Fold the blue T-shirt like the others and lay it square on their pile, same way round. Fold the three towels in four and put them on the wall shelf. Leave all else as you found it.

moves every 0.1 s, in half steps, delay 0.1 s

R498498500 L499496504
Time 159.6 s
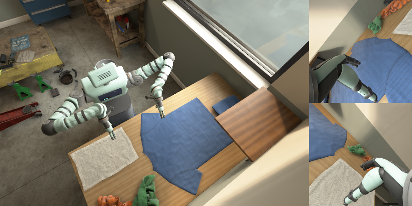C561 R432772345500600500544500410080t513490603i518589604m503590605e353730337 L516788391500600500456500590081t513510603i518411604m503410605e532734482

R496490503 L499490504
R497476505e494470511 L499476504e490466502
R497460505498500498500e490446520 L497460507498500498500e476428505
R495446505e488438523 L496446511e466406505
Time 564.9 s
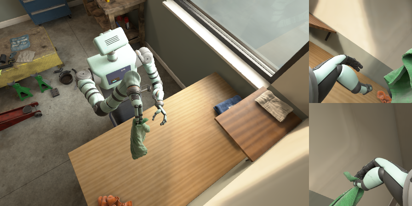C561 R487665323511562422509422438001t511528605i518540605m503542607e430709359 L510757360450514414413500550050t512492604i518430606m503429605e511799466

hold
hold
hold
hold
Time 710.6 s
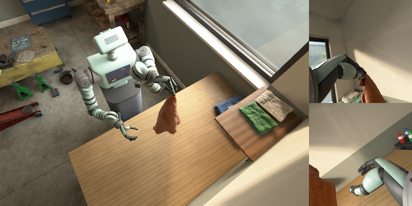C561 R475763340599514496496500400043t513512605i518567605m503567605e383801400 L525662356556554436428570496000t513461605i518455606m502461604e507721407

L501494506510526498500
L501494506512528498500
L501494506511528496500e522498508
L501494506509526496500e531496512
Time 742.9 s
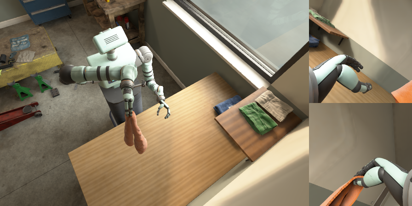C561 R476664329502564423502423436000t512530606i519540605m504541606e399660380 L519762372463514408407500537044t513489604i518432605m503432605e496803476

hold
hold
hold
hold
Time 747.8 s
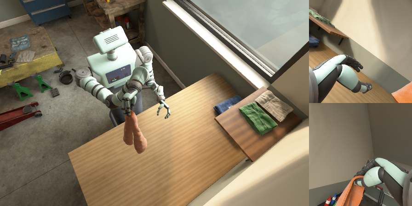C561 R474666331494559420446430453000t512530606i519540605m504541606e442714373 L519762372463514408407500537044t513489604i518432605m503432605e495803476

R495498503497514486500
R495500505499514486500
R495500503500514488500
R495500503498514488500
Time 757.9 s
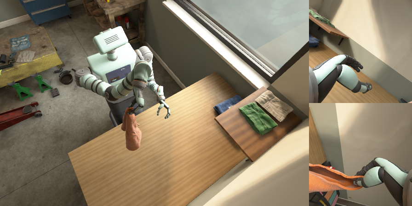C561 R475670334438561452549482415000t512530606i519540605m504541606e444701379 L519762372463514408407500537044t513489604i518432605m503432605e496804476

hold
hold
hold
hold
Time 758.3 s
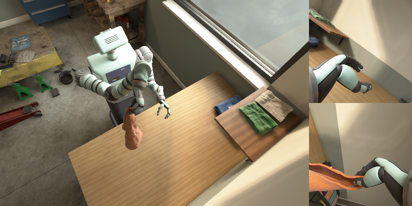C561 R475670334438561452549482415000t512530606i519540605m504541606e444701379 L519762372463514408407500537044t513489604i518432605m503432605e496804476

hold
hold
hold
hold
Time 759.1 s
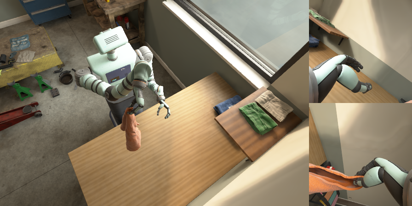C561 R475670334438561452549482415000t512530606i519540605m504541606e444701379 L519762372463514408407500537044t513489604i518432605m503432605e496804476

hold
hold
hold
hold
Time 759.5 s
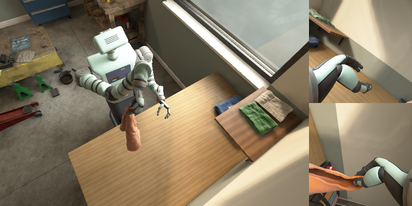C561 R475670334438561452549482415000t512530606i519540605m504541606e444701379 L519762372463514408407500537044t513489604i518432605m503432605e496804476

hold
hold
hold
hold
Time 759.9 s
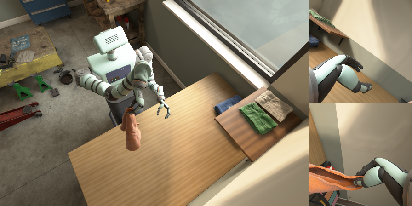C561 R475670334438561452549482415000t512530606i519540605m504541606e444701379 L519762372463514408407500537044t513489604i518432605m503432605e496804476

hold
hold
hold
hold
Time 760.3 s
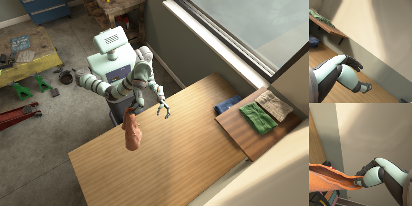C561 R475670334438561452549482415000t512530606i519540605m504541606e444701379 L519762372463514408407500537044t513489604i518432605m503432605e496804476

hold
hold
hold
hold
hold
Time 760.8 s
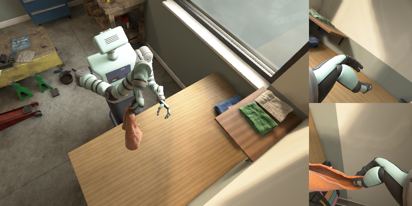C561 R475670334438561452549482415000t512530606i519540605m504541606e444701379 L519762372463514408407500537044t513489604i518432605m503432605e496804476

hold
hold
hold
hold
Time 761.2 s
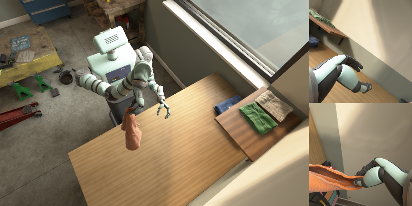C561 R475670334438561452549482415000t512530606i519540605m504541606e444701379 L519762372463514408407500537044t513489604i518432605m503432605e496804476

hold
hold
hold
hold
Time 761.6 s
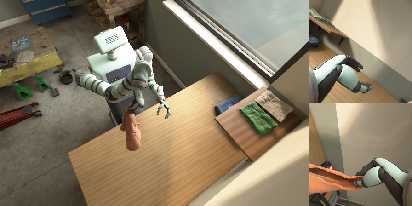C561 R475670334438561452549482415000t512530606i519540605m504541606e444701379 L519762372463514408407500537044t513489604i518432605m503432605e496804476

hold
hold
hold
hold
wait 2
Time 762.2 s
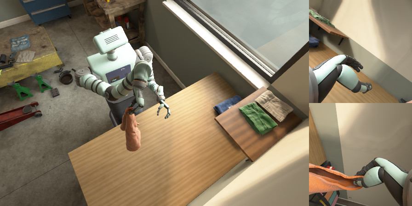C561 R475670334438561452549482415000t512530606i519540605m504541606e444701379 L519762372463514408407500537044t513489604i518432605m503432605e496804476

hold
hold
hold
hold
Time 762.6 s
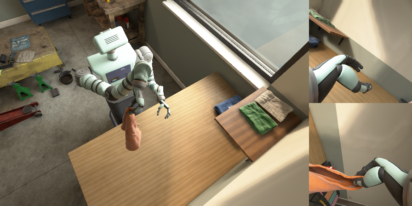C561 R475670334438561452549482415000t512530606i519540605m504541606e444701379 L519762372463514408407500537044t513489604i518432605m503432605e496804476

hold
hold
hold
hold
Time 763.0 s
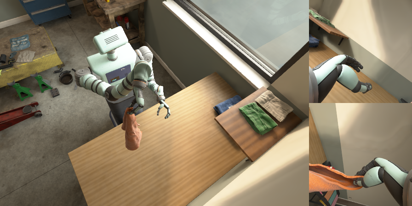C561 R475670334438561452549482415000t512530606i519540605m504541606e444701379 L519762372463514408407500537044t513489604i518432605m503432605e496804476

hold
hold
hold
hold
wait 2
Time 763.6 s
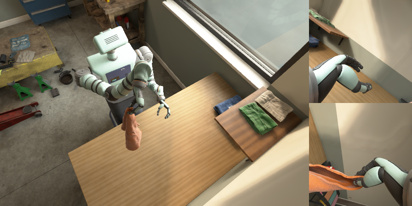C561 R475670334438561452549482415000t512530606i519540605m504541606e444701379 L519762372463514408407500537044t513489604i518432605m503432605e496804476

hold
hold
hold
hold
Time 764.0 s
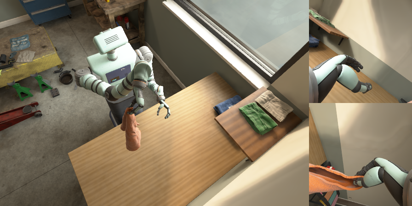C561 R475670334438561452549482415000t512530606i519540605m504541606e444701379 L519762372463514408407500537044t513489604i518432605m503432605e496804476

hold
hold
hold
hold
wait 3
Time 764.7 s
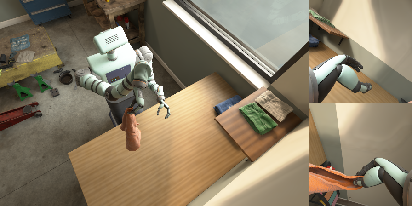C561 R475670334438561452549482415000t512530606i519540605m504541606e444701379 L519762372463514408407500537044t513489604i518432605m503432605e496804476

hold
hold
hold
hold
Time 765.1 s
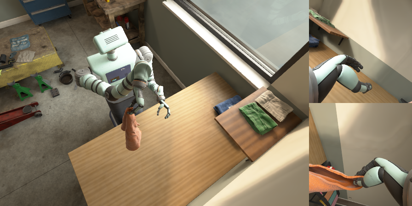C561 R475670334438561452549482415000t512530606i519540605m504541606e444701379 L519762372463514408407500537044t513489604i518432605m503432605e496804476

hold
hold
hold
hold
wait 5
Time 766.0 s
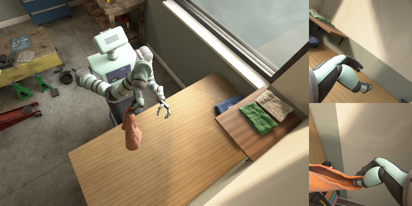C561 R475670334438561452549482415000t512530606i519540605m504541606e444701379 L519762372463514408407500537044t513489604i518432605m503432605e496804476

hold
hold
Le529496510
Le566488523
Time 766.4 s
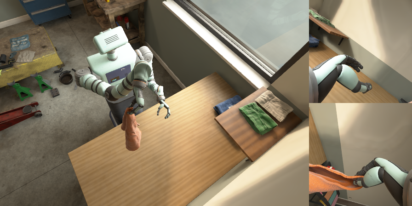C561 R475670334438561452549482415000t512530606i519540605m504541606e444701379 L519762372463514408407500537044t513489604i518432605m503432605e496804476

Le583482528
Le587474525
Le586468521
L492498500t500496500i500504500m500504500e568472512
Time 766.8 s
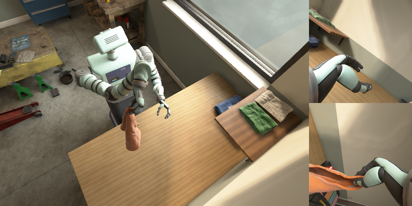C561 R475670334438561452549482415000t512530606i519540605m504541606e444701379 L519762372463514408407500537044t513489604i518432605m503432605e512800481

L474500495496498501500t500495500i500503500m500501500e514494497
L460500492494494501500t499500500i500500501e465516487
L454500493494494501500t500498500i500502500m500501500
L454502493492494502500t501488498i500509499m500505499
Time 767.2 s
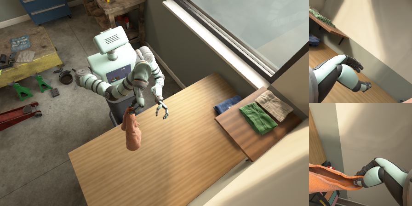C561 R476670335438561452549482415000t512530606i519540605m504541606e444701379 L515762371465511407406500535039t513486604i518435605m503434605e516798482

L453504491492494502500t500498500i500502500m500503500e444518487
L455502491494494501500e461510488
L456502493495494503500e471506490
L456504493493494504500e474506491
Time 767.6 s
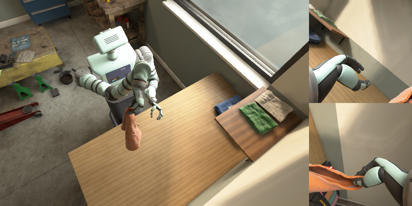C561 R475670334438561452549482415000t512530606i519540605m504541606e444701379 L505763370470506405405501531032t513482604i518438605m503437605e504802479

L456504493492494502500e463508491
L453502491492494502500t500501500e453508489
L453502491494494501500
L454502493494494501500
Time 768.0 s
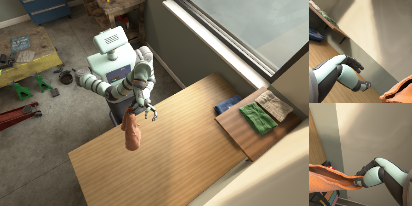C561 R475670334438561452549482415000t512530606i519540605m504541606e444701379 L496764368474500403403500526035t513484604i518436606m503436605e495804477

L454502493492494502500
L460502494494494501500
L477500497
L494498499498500500500
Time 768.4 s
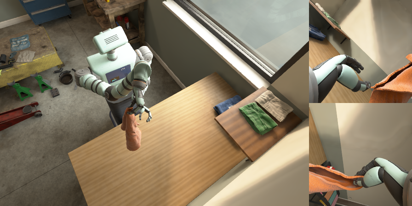C561 R475670334438561452549482415000t512530606i519540605m504541606e444701379 L486765366479495402402500521036t513485604i518436606m503436605e484804476

hold
hold
hold
hold
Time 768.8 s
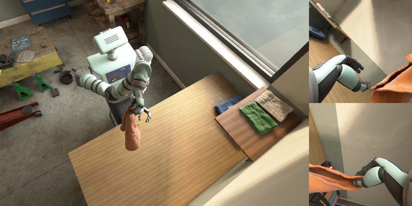C561 R475670334438561452549482415000t512530606i519540605m504541606e444701379 L486765366479494402402500521036t513485604i518436606m503436605e483804476

hold
hold
hold
hold
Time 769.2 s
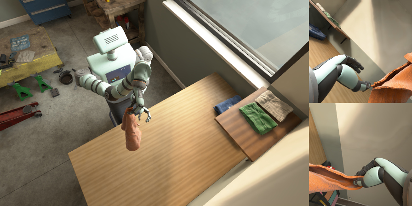C561 R475670334438561452549482415000t512530606i519540605m504541606e444701379 L486765366479494402402500521036t513485604i518436606m503436605e483804476

hold
hold
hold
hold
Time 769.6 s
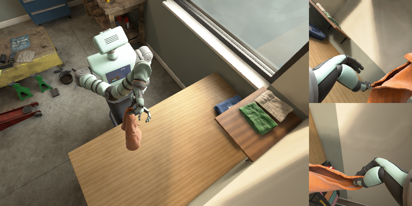C561 R475670334438561452549482415000t512530606i519540605m504541606e444701379 L486765366479494402402500521036t513485604i518436606m503436605e483804476

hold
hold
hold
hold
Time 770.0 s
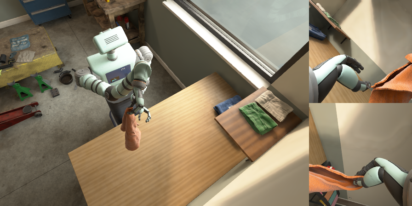C561 R475670334438561452549482415000t512530606i519540605m504541606e444701379 L486765366479494402402500521036t513485604i518436606m503436605e483804476

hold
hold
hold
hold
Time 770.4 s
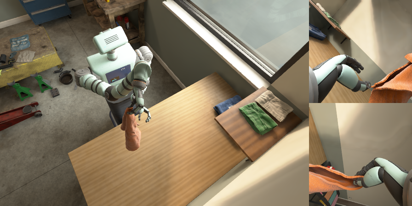C561 R475670334438561452549482415000t512530606i519540605m504541606e444701379 L486765366479494402402500521036t513485604i518436606m503436605e483804476

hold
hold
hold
L495490495e509498486
L491482488502498500500e510496471
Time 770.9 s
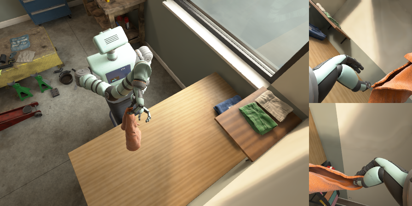C561 R475670334438561452549482415000t512530606i519540605m504541606e444701379 L486765366479494402402500521036t513485604i518436606m503436605e483804476

L492480483504496499500e507494466
L492480483e505494466
L492480483502498500500e504494469
L492480483502496500500e503492467
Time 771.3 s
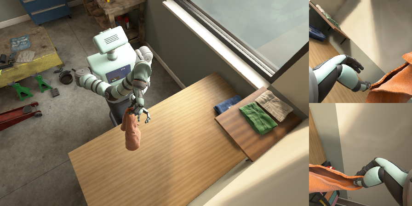C561 R475670334438561452549482415000t512530606i519540605m504541606e444701379 L485762362481496402402500519036t513485604i518436606m503436605e485803470

L492480483502496500500e503492467
L492480483502498500500e504492469
L492480483502498500500e504492469
L493480485502496500500e504490469
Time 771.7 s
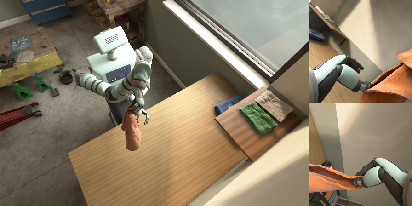C561 R475670334438561452549482415000t512530606i519540605m504541606e444701379 L483758358483498401401500517036t513485604i518436606m503436605e485801463

L493482485502496500500e504490469
L491482486502498500500e502490471
L494488491e500492482
Le501496494
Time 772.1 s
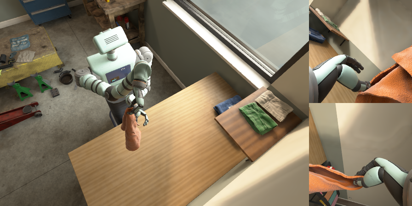C561 R475670334438561452549482415000t512530606i519540605m504541606e444701379 L482755354486499401401500514036t513485604i518436606m503436605e485799456

hold
hold
L501494494e510496488
L503492483e516490476
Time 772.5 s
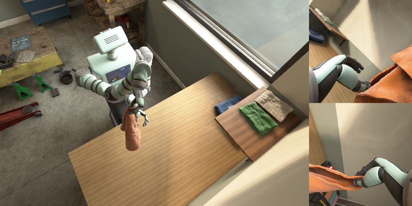C561 R475670334438561452549482415000t512530606i519540605m504541606e444701379 L482754353486499401401499514036t513485604i518436606m503436605e485799455

L501492477e517488474
L501492477e517488474
L502492479e517488476
L502492481e517486476
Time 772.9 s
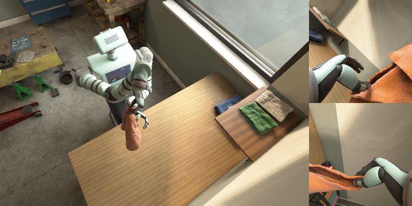C561 R475670334438561452549482415000t512530606i519540605m504541606e444701379 L483753348486500401401500514036t513485604i518436606m503436605e489797450

L503492483e518486478
L503496485e516488480
L501500485e517490484
L501500487e517490484
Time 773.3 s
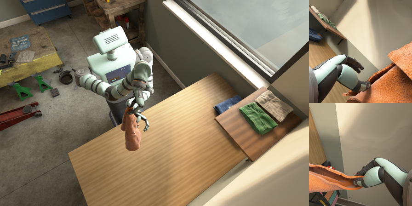C561 R475670334438561452549482415000t512530606i519540605m504541606e444701379 L483753344486499401401500514036t513485604i518436606m503436605e492794446

L501500487e518490486
L501500487e516488487
L502502489e510492490
L502506491e507494494
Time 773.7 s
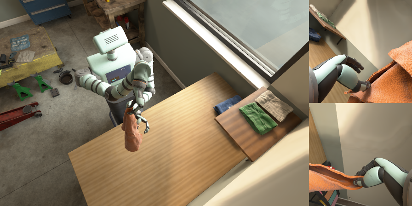C561 R475670334438561452549482415000t512530606i519540605m504541606e444701379 L484753341486499401401500514036t513485604i518436606m503436605e496792443

L501508496e505498497
L502512498
L502514498
R498496502 L502512498e493504506
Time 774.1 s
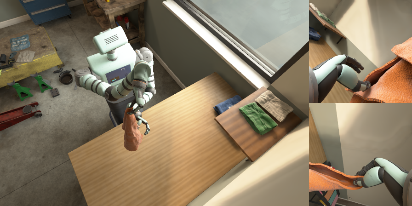C561 R475670334438561452549482415000t512530606i519540605m504541606e444701379 L485756339486499401401500514036t513485604i518436606m503436605e497792443

L502514500
L502514502
L501516504
L501516506
